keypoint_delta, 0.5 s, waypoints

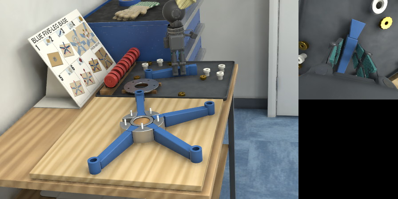R 55 620 1617, 1 100 0, 1 0 -100, 40. Base. Camera 657, -4 42 91, 99 10 0

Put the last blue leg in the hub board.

R499494500500499460500499539 B500500500
